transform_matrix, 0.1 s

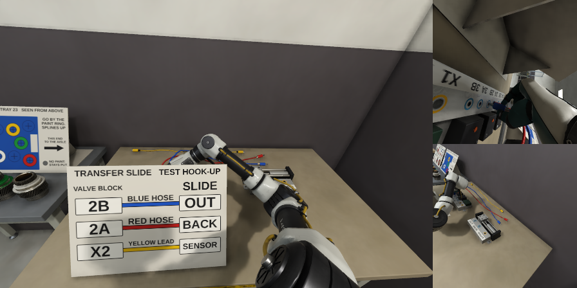R 528 -341 80, 73 16 -66, -24 97 -3, 3, tips 17 35 124, 16 60 125, 7 45 63, -10 43 56, -22 42 50. Base. Head -50 30. Camera 85 -74 560, 53 -66 -54, -76 -65 5
matrix: -0.639 -0.241 0.730 0.528 -0.185 0.970 0.159 -0.341 -0.747 -0.034 -0.664 0.080; gripper: 0.003; thumb: 0.017 0.035 0.124; index: 0.016 0.060 0.125; middle: 0.007 0.045 0.063; ring: -0.010 0.043 0.056; little: -0.022 0.042 0.050
base: 0.000 0.000 0.000
head: -0.865 0.522

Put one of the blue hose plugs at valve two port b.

matrix: -0.639 -0.241 0.730 0.529 -0.184 0.970 0.159 -0.341 -0.746 -0.033 -0.665 0.076; gripper: 0.000; thumb: 0.017 0.051 0.118; index: 0.018 0.045 0.120; ring: -0.010 0.044 0.055; little: -0.021 0.041 0.051
head: -0.864 0.522
